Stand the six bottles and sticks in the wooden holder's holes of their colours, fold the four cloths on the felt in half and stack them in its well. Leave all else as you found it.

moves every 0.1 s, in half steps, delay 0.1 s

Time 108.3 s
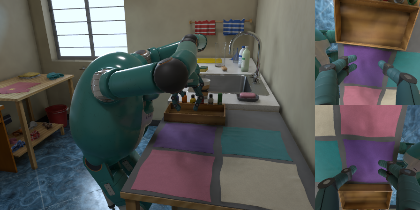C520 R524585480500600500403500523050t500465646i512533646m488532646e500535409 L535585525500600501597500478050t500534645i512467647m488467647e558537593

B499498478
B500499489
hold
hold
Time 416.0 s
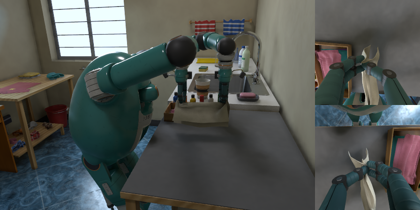C520 R524588514500600500522500598000t500495642i512506645m488507645e516524440 L569589504500600500478500402000t500495642i512485646m488488643e559532579

hold
hold
hold
hold
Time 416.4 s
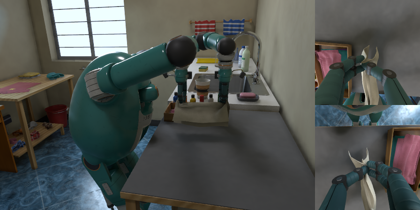C520 R524588514500600500522500598000t500495642i512506645m488507645e516524440 L569589504500600500478500402000t500495642i512485646m488488643e559532579

hold
hold
hold
hold
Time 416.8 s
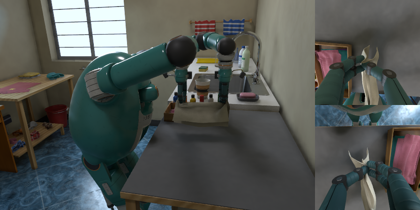C520 R524588514500600500522500598000t500495642i512506645m488507645e516524440 L569589504500600500478500402000t500495642i512485646m488488643e559532579

hold
hold
hold
hold
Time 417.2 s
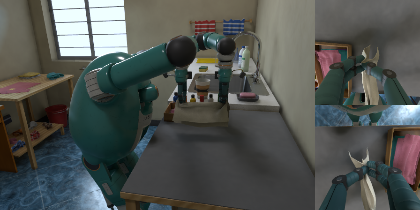C520 R524588514500600500522500598000t500495642i512506645m488507645e516524440 L569589504500600500478500402000t500495642i512485646m488488643e559532579

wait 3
R499500503 L499500503
R496500508 L496500506
R496500512500502500500 L494500506500502500500
R496500512 L494500506
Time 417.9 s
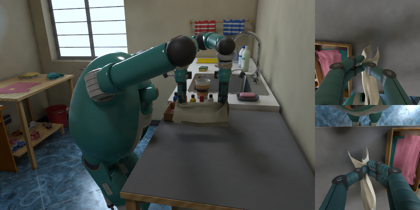C520 R523588515500600500522500597000t500495642i512506645m488507645e516523441 L568589505500600500478500403000t500495642i512485646m488488643e559531580

R495500510 L494500508
R496500512500502500500 L495500510
R494502515 L495502510500502500500
R494502515 L495502510
